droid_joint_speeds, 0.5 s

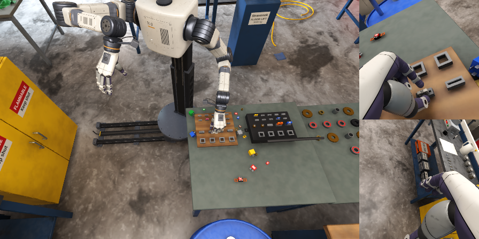R joints 113 18 -84 100 -103 94 -98, 520 19 1380, 0 0 -100, 100 0 0, 96, tips 15 -12 123, 21 106 124, 4 106 125, -13 107 122, -28 104 102. L joints -37 13 30 120 29 -49 19, 316 424 922, 17 -20 -96, -83 -55 -4, 7, tips 15 -31 124, 16 -62 126, 7 -44 74, -10 -40 66, -21 -39 60. Torso joints 891. Base. Camera 884 540 2019, -43 -26 -86, -46 89 -4

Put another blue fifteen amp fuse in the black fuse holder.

[0.00, 0.00, 0.00, 0.00, 0.00, 0.00, 0.00, 0.00, 0.000, 0.000, 0.000, 0.000, 0.000, 0.000, 0.000, 0.000, 0.000, 0.000, 0.000, 0.000, 0.000, 0.000, 0.000, 0.00, 0.00, 0.00, 0.00, 0.00, 0.00, 0.00, 1.00, 0.000, -0.016, 0.000, 0.002, 0.021, 0.000, 0.000, 0.000, 0.000, 0.000, 0.000, 0.000, 0.000, 0.000, 0.000, 0.000, 0.000, 0.000, 0.000]
